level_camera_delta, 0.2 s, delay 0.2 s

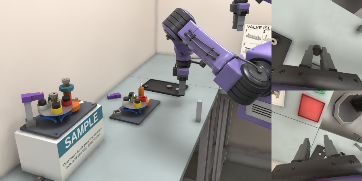R 504 328 1499, 0 100 0, 13 0 -99, 40. L 209 575 1286, 0 100 1, -16 1 -99, 24. Base. Camera 653, -1 41 91, 100 1 0

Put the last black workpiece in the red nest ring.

R500500500 L384462456499472501491 B500500500
